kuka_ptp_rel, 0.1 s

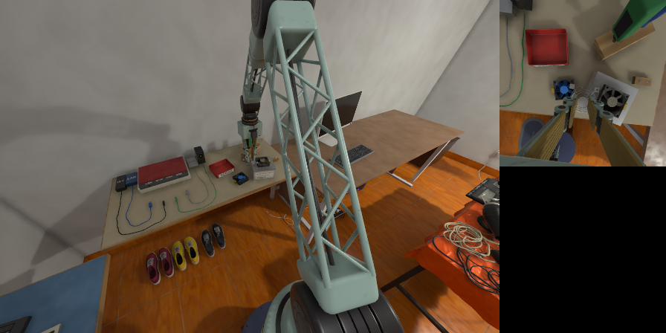R joints 15 42 98 -1 40 -13, 811 -221 168, 1 -2 -100, -2 -100 2, 27. Torso joints 156. Camera 56 171 796, 68 -35 -64, -46 -89 0

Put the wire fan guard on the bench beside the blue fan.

PTP_REL {A1 -1.23, A2 0.83, A3 0.74, A4 0.23, A5 -1.46, A6 -2.02}
GRIP(0.0)
